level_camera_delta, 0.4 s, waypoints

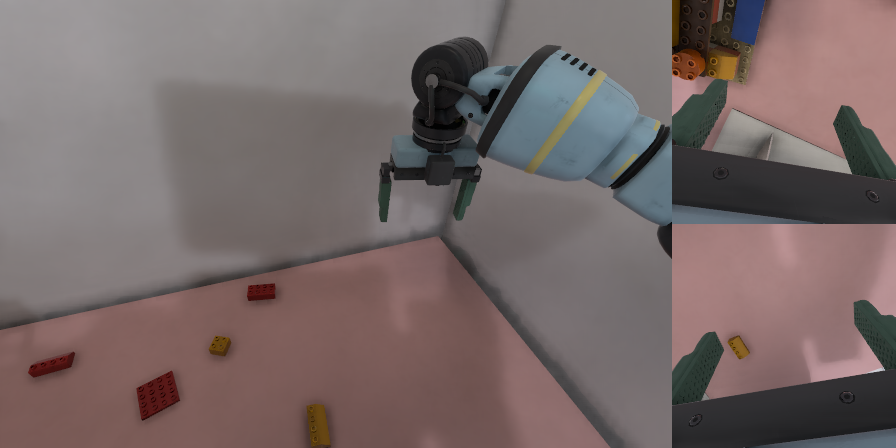R 136 319 419, 0 100 0, 100 0 3, 110. L -606 480 183, 0 100 0, 93 0 38, 90. Base. Camera 634, 0 63 77, 100 0 0

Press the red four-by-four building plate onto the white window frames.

R500500500 L651551549500488500500 B500500500
